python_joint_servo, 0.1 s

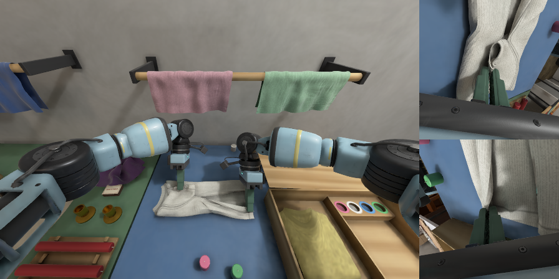R joints 117 24 -105 80 -57 96 -36, 441 -130 27, -64 2 -77, 77 -1 -64, 4. L joints 114 12 -98 56 115 -106 -45, 514 106 34, -60 1 -80, -80 1 60, 4. Torso joints 368. Base. Head 0 38. Camera 215 0 482, 79 0 -61, 0 -100 0
right.servo_j([2.040, 0.424, -1.831, 1.403, -0.999, 1.678, -0.621])
right.gripper.move(0.004)
left.servo_j([1.984, 0.210, -1.704, 0.972, 2.009, -1.853, -0.791])
left.gripper.move(0.004)
torso.move(0.368)
base.move(0.000, 0.000, 0.000)
head.move(0.001, 0.661)

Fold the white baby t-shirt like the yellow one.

right.servo_j([2.039, 0.423, -1.831, 1.402, -0.998, 1.679, -0.622])
right.gripper.move(0.000)
left.servo_j([1.989, 0.235, -1.696, 1.043, 2.011, -1.835, -0.747])
left.gripper.move(0.006)
head.move(0.001, 0.663)
